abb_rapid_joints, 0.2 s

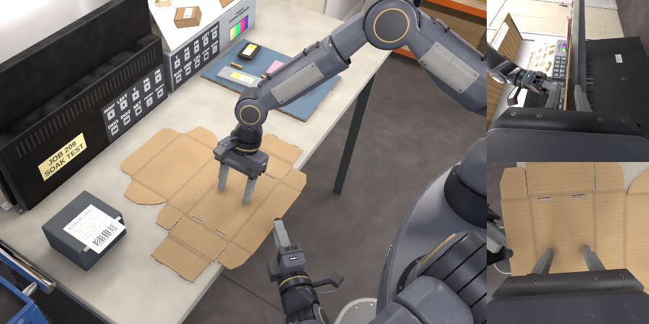R joints -23 69 -3 71 0 41 112, 544 77 18, 0 28 -96, 100 0 0, 59. L joints 69 87 26 117 -96 -46 56, 407 105 2, 71 -71 0, 0 0 -100, 26. Torso joints 581. Base. Camera 167 661 875, 35 -58 -74, -84 -55 3
T_ROB_R: MoveAbsJ [-22.7,69.1,-3.2,71.1,-0.5,41.0,112.1], vmax, fine, tool0;
T_ROB_R: g_MoveTo 59.0;
T_ROB_L: MoveAbsJ [69.2,87.4,25.8,116.8,-95.8,-45.7,56.3], vmax, fine, tool0;
T_ROB_L: g_MoveTo 26.3;
Set_torso [580.7];
Set_base [0.0,0.0,0.0];

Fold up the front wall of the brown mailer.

T_ROB_R: MoveAbsJ [-18.8,59.4,0.8,79.6,2.6,38.1,108.7], vmax, fine, tool0;
T_ROB_R: g_MoveTo 36.6;
T_ROB_L: MoveAbsJ [65.9,89.0,28.0,114.8,-92.9,-43.7,55.7], vmax, fine, tool0;
Set_base [0.1,0.1,0.0];
